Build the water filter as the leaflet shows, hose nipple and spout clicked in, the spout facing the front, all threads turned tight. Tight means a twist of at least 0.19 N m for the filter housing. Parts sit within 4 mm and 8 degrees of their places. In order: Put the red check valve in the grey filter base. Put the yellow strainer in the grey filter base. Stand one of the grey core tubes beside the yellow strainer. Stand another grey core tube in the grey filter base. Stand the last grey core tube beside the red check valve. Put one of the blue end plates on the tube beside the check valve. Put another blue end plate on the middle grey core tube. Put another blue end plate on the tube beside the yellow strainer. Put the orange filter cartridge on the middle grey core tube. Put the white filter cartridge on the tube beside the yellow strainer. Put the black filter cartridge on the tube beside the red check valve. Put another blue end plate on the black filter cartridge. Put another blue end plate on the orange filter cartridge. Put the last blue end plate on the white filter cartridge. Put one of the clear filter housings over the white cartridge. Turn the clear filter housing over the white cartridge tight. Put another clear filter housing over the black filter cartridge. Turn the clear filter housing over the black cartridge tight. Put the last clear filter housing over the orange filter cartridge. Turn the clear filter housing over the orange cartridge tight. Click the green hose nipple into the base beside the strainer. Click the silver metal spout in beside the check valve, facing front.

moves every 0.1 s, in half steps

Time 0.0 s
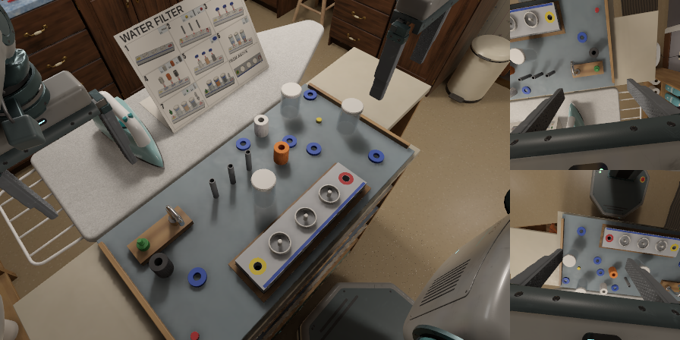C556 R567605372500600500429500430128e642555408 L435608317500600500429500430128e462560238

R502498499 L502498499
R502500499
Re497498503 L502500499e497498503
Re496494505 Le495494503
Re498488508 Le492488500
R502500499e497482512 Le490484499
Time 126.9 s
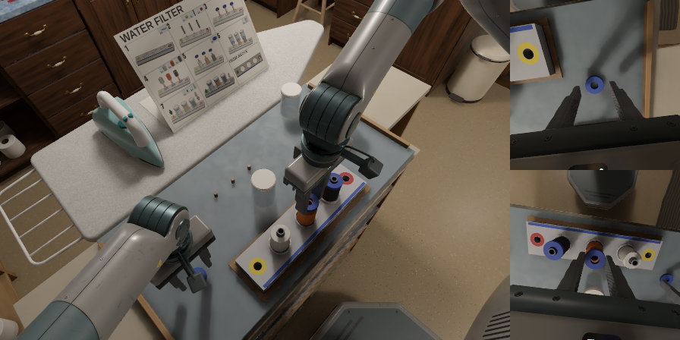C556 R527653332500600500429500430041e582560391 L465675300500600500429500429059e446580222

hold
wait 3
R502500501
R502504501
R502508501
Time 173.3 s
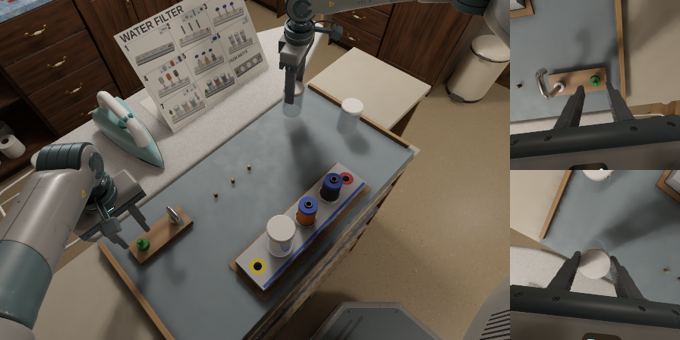C556 R525659419500600500463500407059e608578407 L432664318500600500429500430043e447577235

R527426387500458500500
R530428380498458499500
R531430376498458499500
R531434374498458499500e514456494
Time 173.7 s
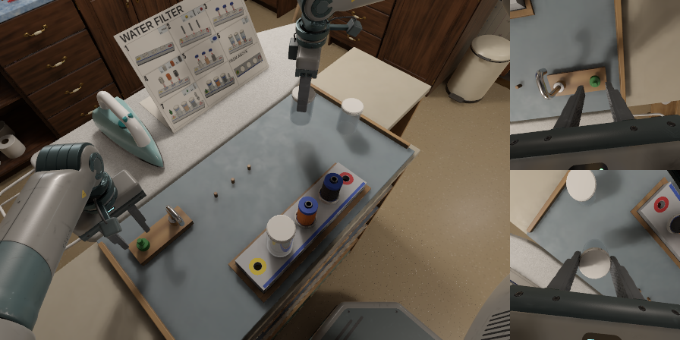C556 R529648401499600501485501401059e614570407 L432664318500600500429500430043e447577235

R532436372498458499500
R530438369498458499500
R531440366499458498500
R531444366499458498500
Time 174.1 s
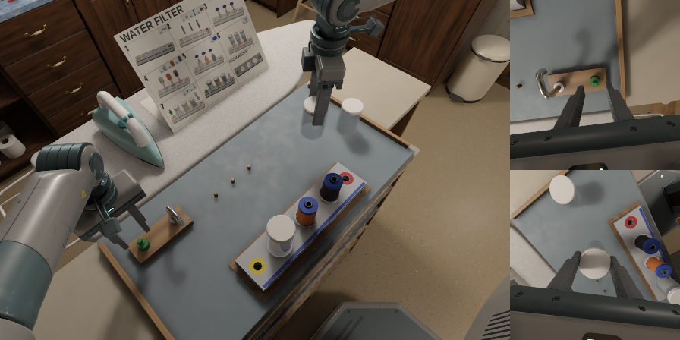C556 R534638381500600501508501400059e616563406 L432664318500600500429500430043e447577235

R533448366499458498500e482462484
R534454364498458499500e476464483
R534460364498458499500e470464481
R532476372498458499500e464474481
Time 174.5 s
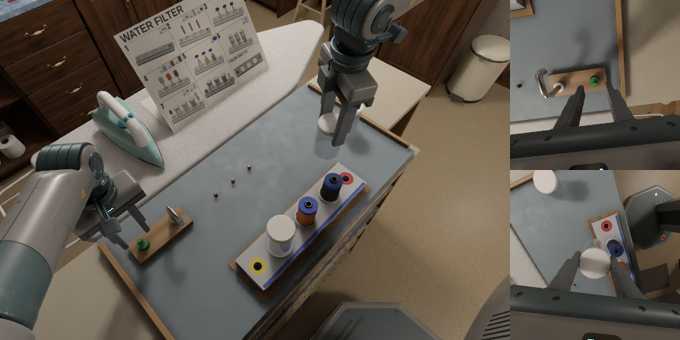C556 R539632363500600501527501404059e613557403 L432664318500600500429500430043e447577235

R527492389498458499500
R520520421498464499500
R512544449498472499500
R507566475
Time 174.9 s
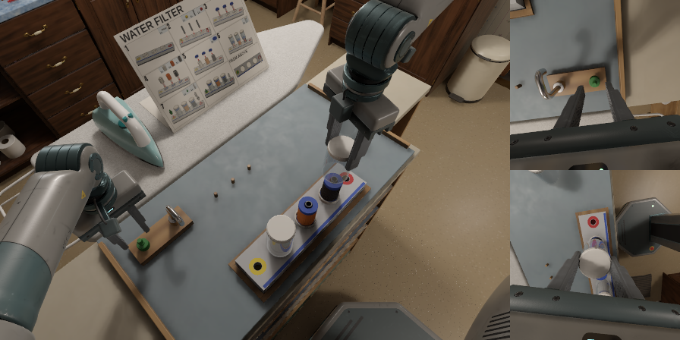C556 R542635348500600500548500412059e608556401 L432664317500600500429500430043e447577235

R505578489e479546509
R504584495500496500500
R505586497
R502574499
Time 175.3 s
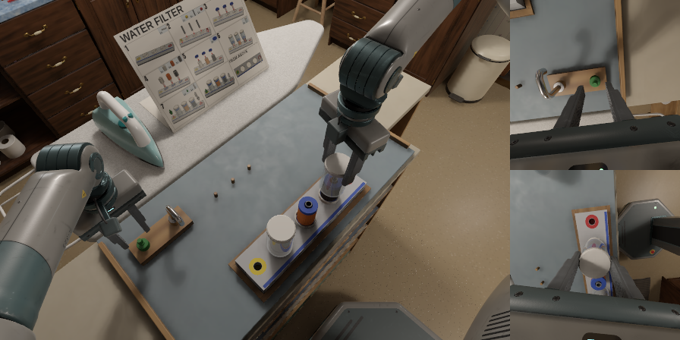C556 R542647347501600500550500413059e605563403 L432664318500600500429500430043e447577235

R502556499
R502532499
R502516499
hold
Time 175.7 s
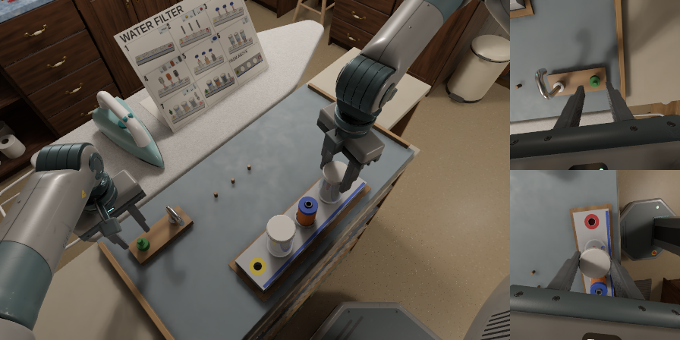C556 R542654347500600500550500413059e603568403 L432664318500600500429500430043e447577235

hold
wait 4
R504498501
hold
hold
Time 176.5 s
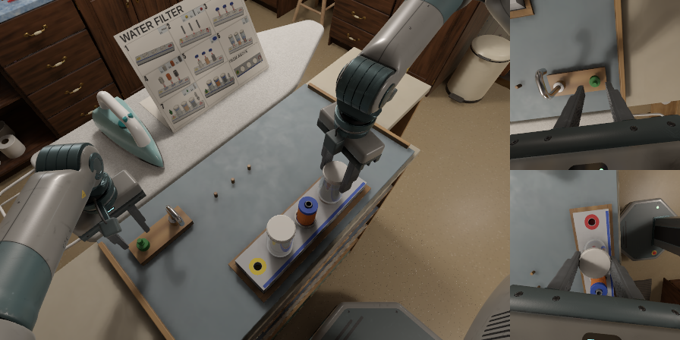C556 R543654347500600500550500413059e603569403 L432664318500600500429500430043e447577235

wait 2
R502500499500496500500
R501502498500492500500
R501504498500488500500
R500506500499488502500
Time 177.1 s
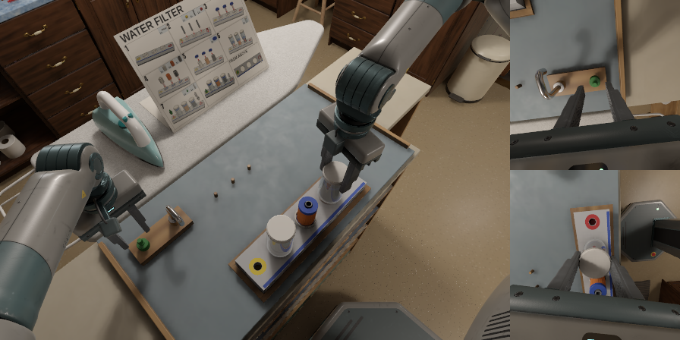C556 R542655347501600500553500415059e603569403 L432664318500600500429500430043e447577235

R502508501499486502500
R502508501499488502500
R504504499500490500500
R502502499
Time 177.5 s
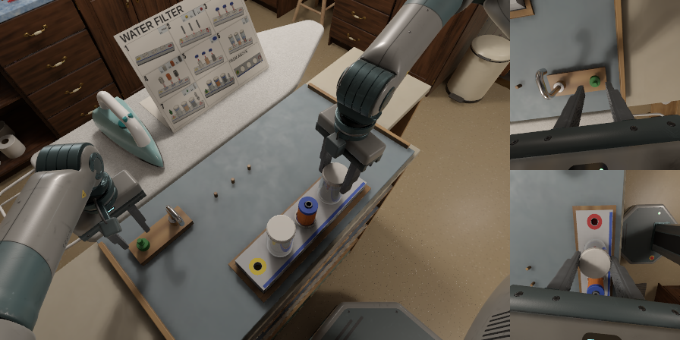C556 R543656347500600500558500419059e603570404 L432664318500600500429500430043e447577235

hold
hold
hold
hold
R502500501500546500500e497492497
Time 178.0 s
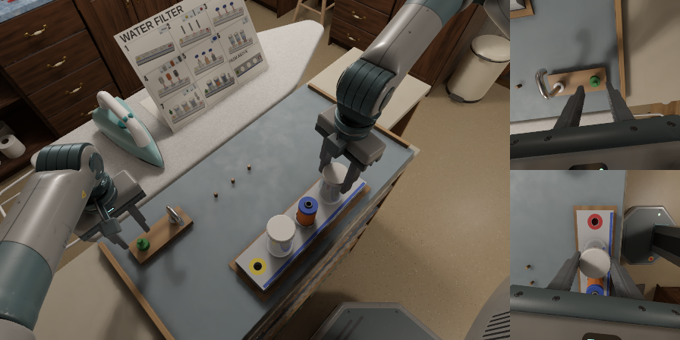C556 R543656347500600500559500419058e603570404 L432664318500600500429500430043e447577235

R502500501500592500500
R502500501500632500500e499486498
R502500501500648500500
R502500501500652500500e495486495
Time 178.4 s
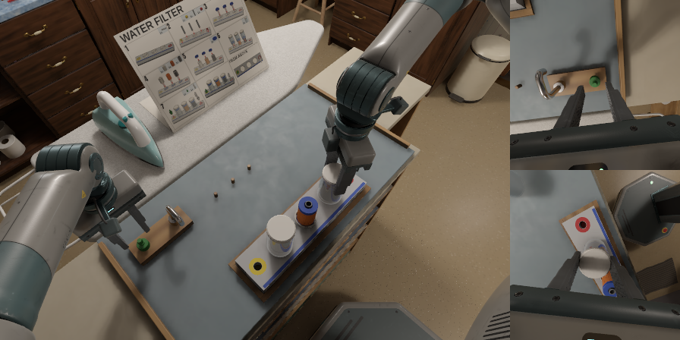C556 R543656347500600500507500400058e603568403 L432664317500600500429500430043e447577235

R502500501500654500500
R502500501500654500500
R502500501500656500500e495488495
R500500500500656500500
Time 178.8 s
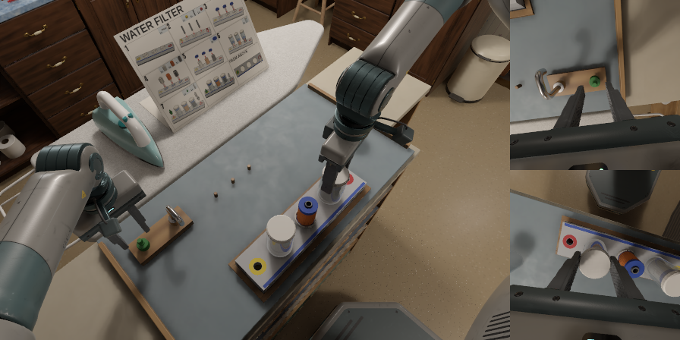C556 R543656347500600500431500427058e603566403 L432664318500600500429500430043e447577235

R500500500500656500500e495484495
R500500500500656500500
R502500501500654500500e497484495
R502500501500654500500
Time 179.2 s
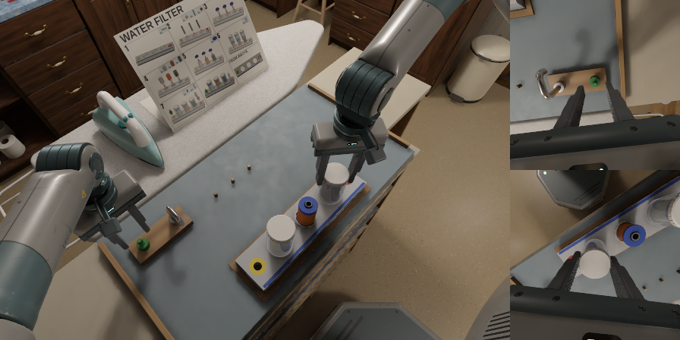C556 R542656347500600500400500492058e602564402 L432664318500600500429500430043e447577235

R502500501500654500500
R502500501500656500500e499484496
R502500501500656500500
R502500501500656500500
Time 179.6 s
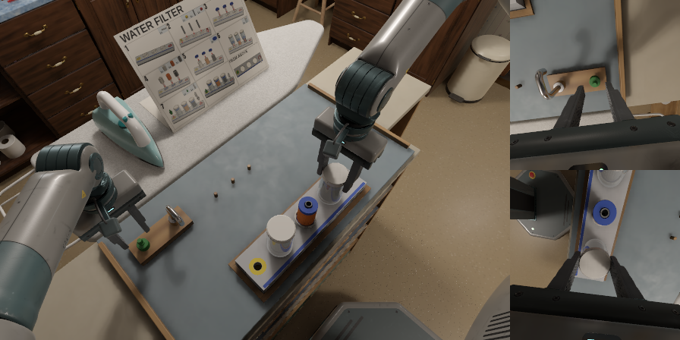C556 R542656347500600500434500575058e602561401 L432664318500600500429500430043e447577235

R502500501500656500500e496482493
R502500501502654501500
R502500501502654501500
R502500501500654500500e494480490
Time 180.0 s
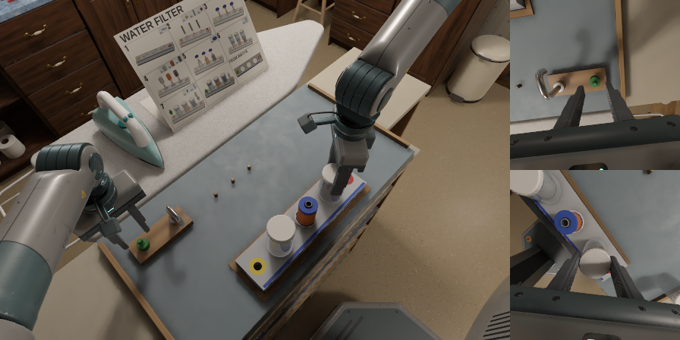C556 R542656347500600500512500599058e602558400 L432664318500600500429500430043e447577235

R502500501500654500500
R502500501500654500500
R502500501500654500500e493480490
R502500501500654500500
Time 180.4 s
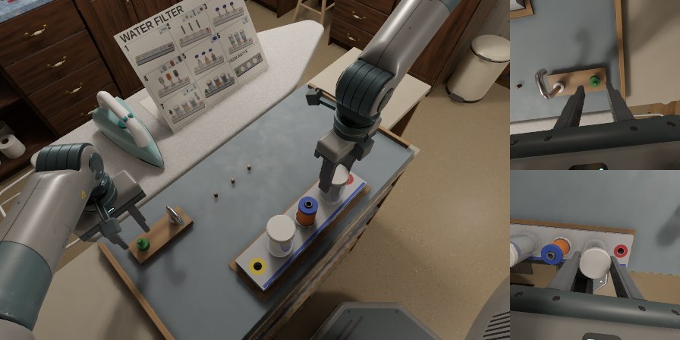C556 R542656347500600500575500566058e601555399 L432664317500600500429500430043e447577235

R502500501500652500500
R502500501500652500500e493478488
R502500501500646500500
R502500501500608500500
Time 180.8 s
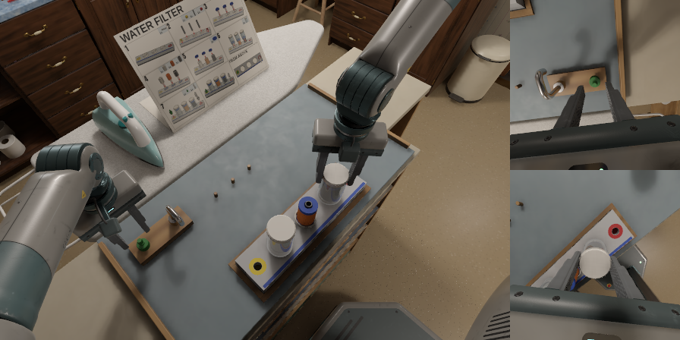C556 R542657347500600500598500480058e601551397 L432664317500600500429500430043e447577235

R502500501500564500500
hold
hold
hold
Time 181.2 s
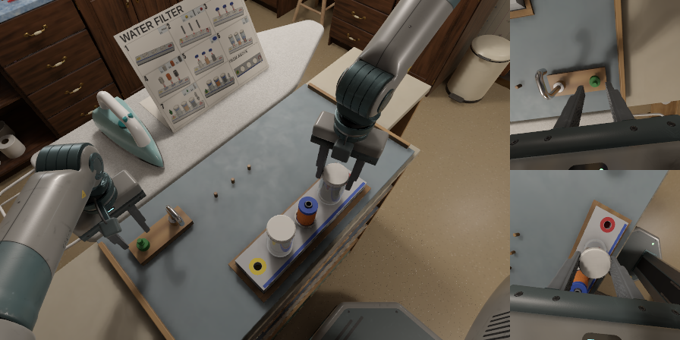C556 R542657347500600500589500454058e600550396 L432664318500600500429500430043e447577235

hold
R502500501500498500510
hold
hold
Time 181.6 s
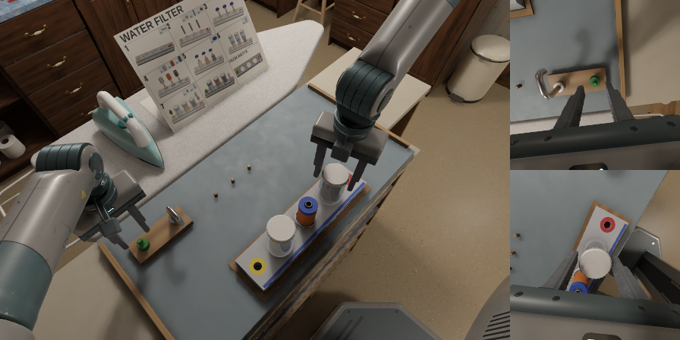C556 R542657347500600500589500454069e600550396 L432664318500600500429500430043e447577235

hold
R503498497500492500500
R503498497500454500500
R502498499500408500500e500516506
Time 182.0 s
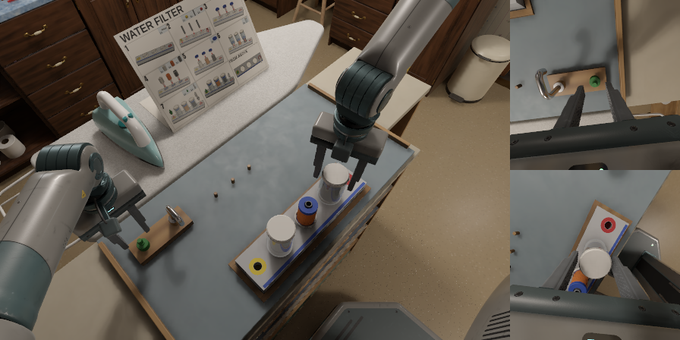C556 R542657347500600500591500459068e600550396 L432664318500600500429500430043e447577235

R502498501500372500500
R502498501500354500500
R502500499500346500500e503526513
R502500499500344500500
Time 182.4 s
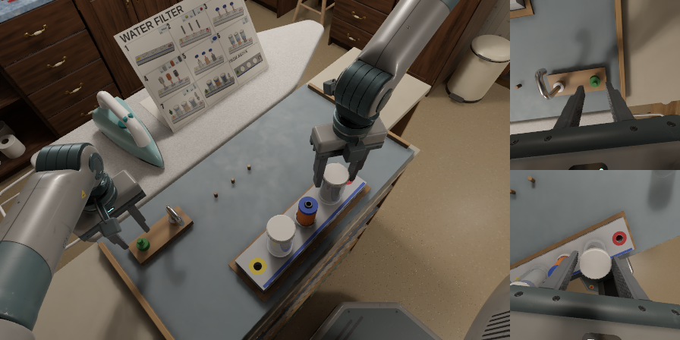C556 R542657347500600500595500530068e601553398 L432664318500600500429500430043e447577235

R502498499500344500500
R502498499500344500500e503526511
R502498499500344500500
R502500501499344502500e506524510
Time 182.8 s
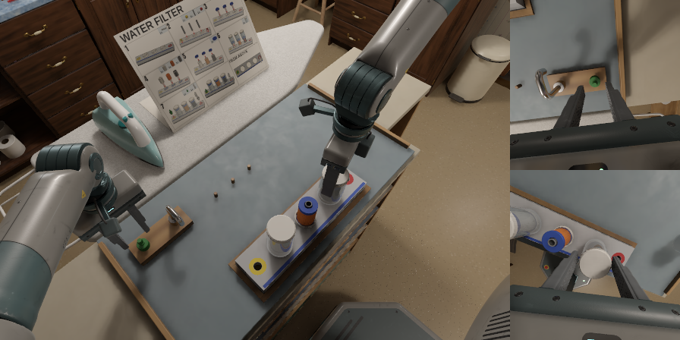C556 R542657347500600500541500591068e601557399 L432664318500600500429500430043e447577235

R502500499499344502500
R502500499500344500500e504520509
R504498499500344500500
R502498499500344500500e502518507
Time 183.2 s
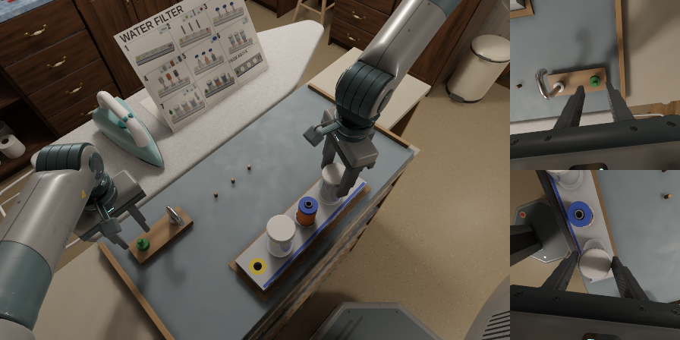C556 R542657347500600500458500591068e602560401 L432664318500600500429500430043e447577235

R502498499500344500500
R502500501500344500500
R502498501500344500500e502520507
R502498501500344500500
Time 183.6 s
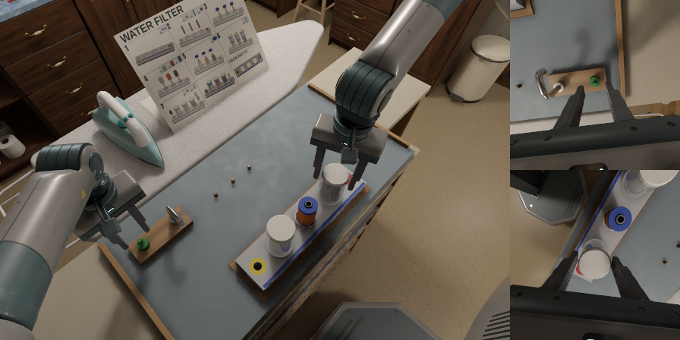C556 R542657347500600500404500529068e602563402 L432664318500600500429500430043e447577235

R502498499500344500500e499516504
R502500499500344500500
R502498499500352500500
R502498499500390500500e498512501
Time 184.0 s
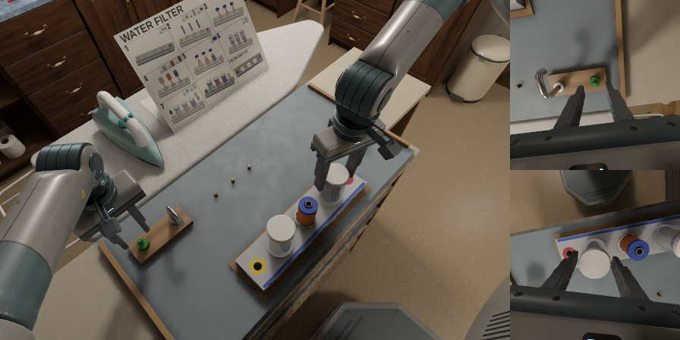C556 R542657347500600500414500448068e603566403 L432664318500600500429500430043e447577235

R502500499500436500485
R502498499
hold
hold
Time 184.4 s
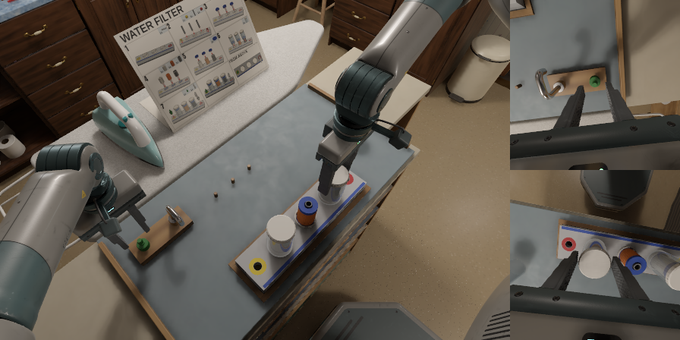C556 R542657347500600500432500427068e603566403 L432664318500600500429500430043e447577235

hold
hold
R502500499500508500500
R502500499500546500500
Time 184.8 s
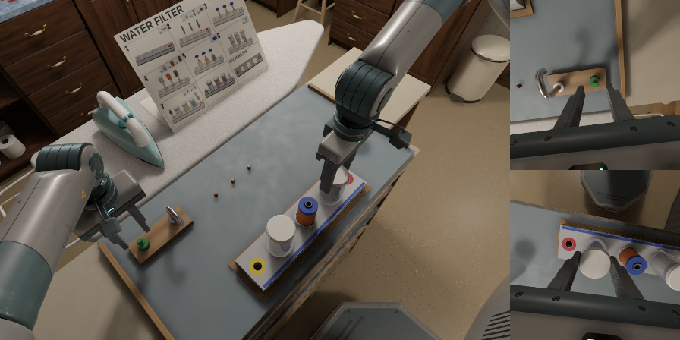C556 R542657347500600500431500427058e603566403 L432664318500600500429500430043e447577235

R502500499500592500500e497494497
R502500499500630500500
R502500499500646500500
R502500499500652500500e495486495
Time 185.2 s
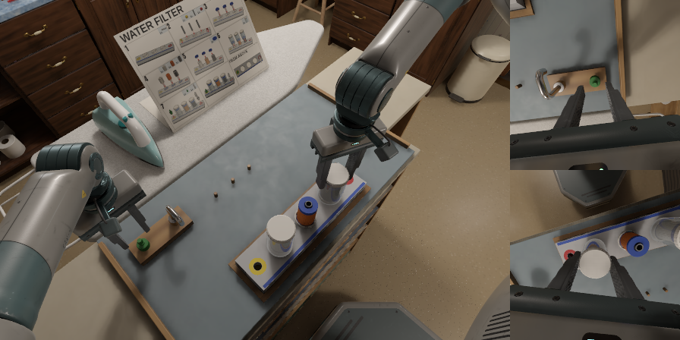C556 R542657347500600500406500466058e603565402 L432664318500600500429500430043e447577235

R502500499500654500500
R502500499500656500500
R502500499500658500500e494486492
R500500500500658500500
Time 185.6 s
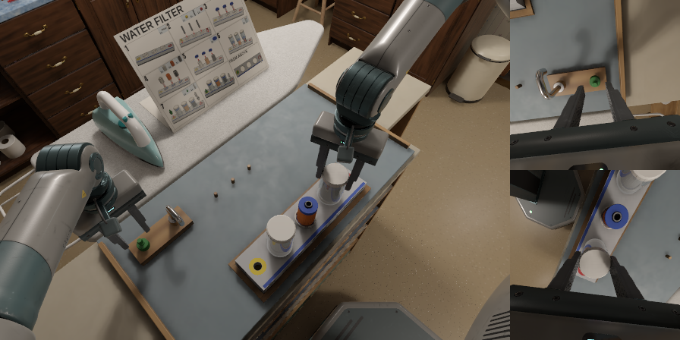C556 R543657347500600500417500556058e602562402 L432664318500600500429500430043e447577235

R500500500500656500500
R500500500500656500500e494484492
R500500500500656500500
R500500500500656500500e494480492
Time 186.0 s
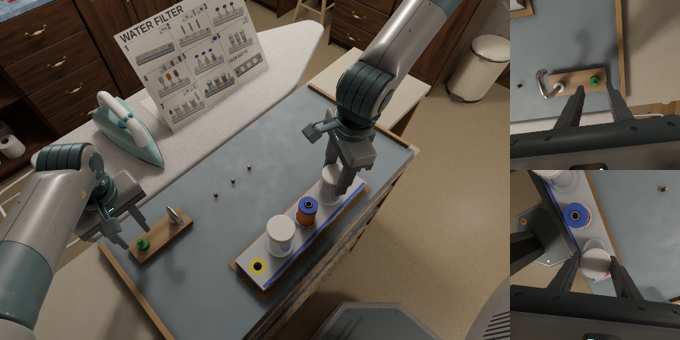C556 R543657347500600500487500599058e602559400 L432664318500600500429500430043e447577235

R500500500500656500500
R500500500500656500500e494480492
R500500500500658500500
R500500500500658500500e493480490
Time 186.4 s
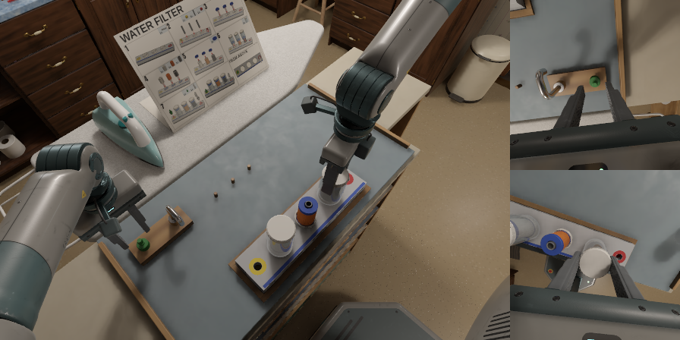C556 R543657347500600500557500582058e601556399 L432664318500600500429500430043e447577235

R500500500500656500500
R500500500500656500500e494480490
R502500501500656500500
R502500501500650500500
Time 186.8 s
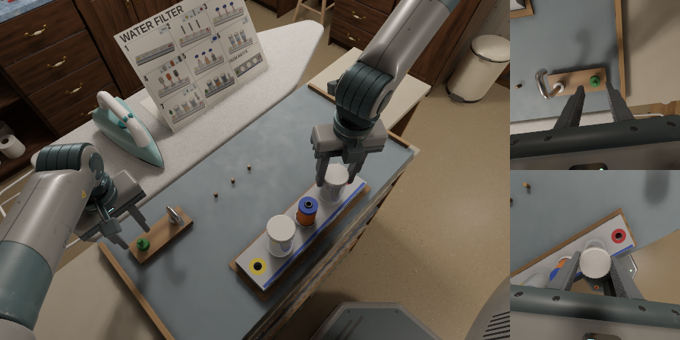C556 R542657347500600500600500501058e600553397 L432664318500600500429500430043e447577235

R502500501500610500500e494484492
R502500501500564500500
hold
hold
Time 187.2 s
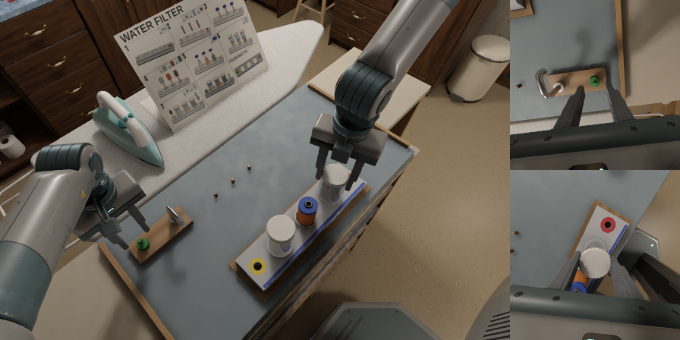C556 R542657347500600500589500455058e600550396 L432664318500600500429500430043e447577235

hold
hold
R502500501500500500510
hold
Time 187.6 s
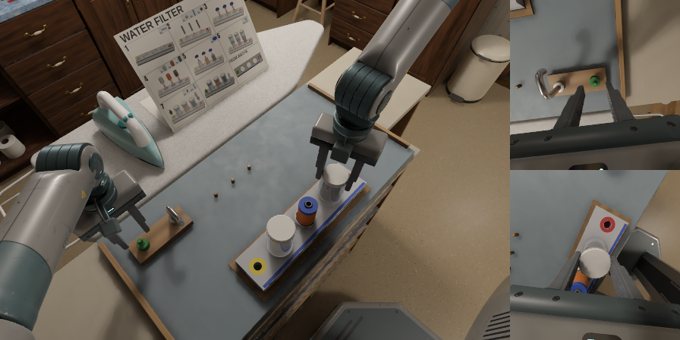C556 R542657347500600500589500454067e600550396 L432664318500600500429500430043e447577235

hold
hold
R502498499500492500500
R502498499500454500500
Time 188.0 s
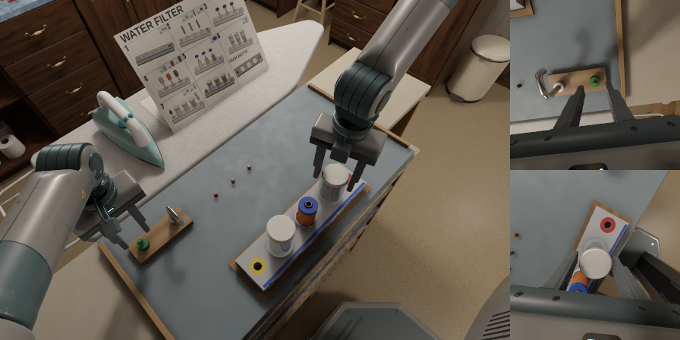C556 R542657347500600500589500454068e600550396 L432664318500600500429500430043e447577235

R502498499500408500500
R502498501499372502500e507526512
R502498501499354502500
R504500499500348500500
